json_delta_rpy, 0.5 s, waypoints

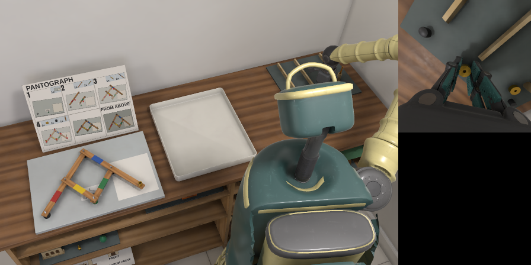R 795 -356 43, 0 0 -100, 69 -72 0, 23. Base. Camera -573 345 1497, 63 -6 -78, -8 -100 1

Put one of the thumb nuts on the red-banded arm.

{"arm": {"position": {"x": -9.8, "y": 58.5, "z": 61.1}, "rotation": {"roll": -0.4, "pitch": 0.3, "yaw": 12.4}, "grip": 0.13}}
